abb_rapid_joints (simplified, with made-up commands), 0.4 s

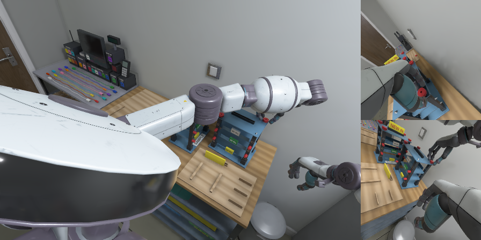R joints 119 58 -111 101 99 -40 -10, 732 -244 197, 1 0 -100, 67 74 1, 31, tips 22 32 153, 33 84 154, 9 83 154. L joints 109 -5 -89 32 59 -114 124, 905 12 270, 0 0 -100, 6 -100 0, 29, tips 21 -33 153, 34 -83 154, 9 -82 155. Torso joints 514. Base. Camera 68 -180 890, 54 51 -67, 72 -69 5
T_ROB_R: MoveAbsJ [118.9,58.5,-111.2,101.2,99.1,-40.1,-9.6], v10, fine, tool0;
T_ROB_R: g_MoveTo 30.9;
T_ROB_R: Set_thumb [21.8,32.0,152.7];
T_ROB_R: Set_index [33.4,83.5,154.5];
T_ROB_R: Set_middle [9.3,83.1,154.2];
T_ROB_L: MoveAbsJ [108.9,-5.1,-88.6,32.2,59.2,-114.4,124.1], v10, fine, tool0;
T_ROB_L: g_MoveTo 29.3;
T_ROB_L: Set_thumb [21.3,-33.0,153.2];
T_ROB_L: Set_index [34.1,-83.1,154.4];
T_ROB_L: Set_middle [8.9,-82.3,154.6];
Set_torso [514.0];
Set_base [0.0,0.0,0.0];

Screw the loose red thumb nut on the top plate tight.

T_ROB_R: g_MoveTo 30.7;
T_ROB_R: Set_thumb [21.7,32.2,152.6];
T_ROB_R: Set_index [33.4,83.4,154.5];
T_ROB_L: MoveAbsJ [108.7,-5.1,-88.6,32.3,59.0,-114.3,124.2], v10, fine, tool0;
T_ROB_L: g_MoveTo 18.1;
T_ROB_L: Set_thumb [21.4,-39.5,153.2];
T_ROB_L: Set_index [34.1,-77.8,154.4];
T_ROB_L: Set_middle [8.8,-78.9,154.7];
Set_base [0.0,0.1,0.0];
